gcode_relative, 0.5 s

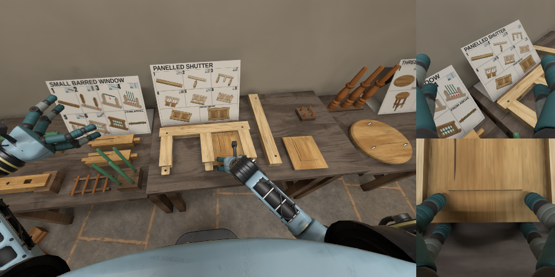R 427 -136 29, 54 0 -84, 0 -100 0, 81, tips 19 -49 131, 19 49 131, -19 49 131, -19 -49 131. L 436 317 361, 80 -60 -7, -60 -76 -25, 112, tips 19 66 131, 19 -66 131, -19 -66 131, -19 66 131. Base. Camera 122 -6 677, 56 -6 -83, -10 -100 0

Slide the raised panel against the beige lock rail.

T1 G91 G1 X11.2 Y-0.1 Z0.6 A0.0 B0.0 C0.0 S81.8
T1 M100 (ring) 0.0 0.3 1.0
